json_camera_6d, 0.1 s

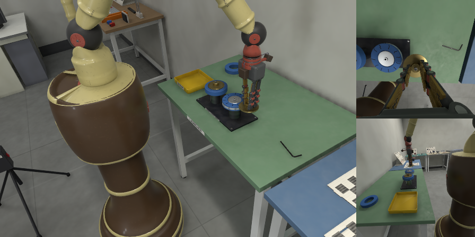R 284 -67 1050, 11 78 62, 53 48 -70, 26. Base. Camera 782, -11 -78 -62
{"arm": {"position": [0.284, -0.067, 1.050], "rotation": [0.842, -0.404, 0.357, 0.528, 0.483, -0.699], "gripper": 0.026}, "base": [0.000, 0.000, 0.000]}

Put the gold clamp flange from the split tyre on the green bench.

{"arm": {"position": [0.296, -0.027, 1.055], "rotation": [0.859, -0.392, 0.329, 0.497, 0.492, -0.714], "gripper": 0.021}, "base": [0.000, 0.000, 0.000]}
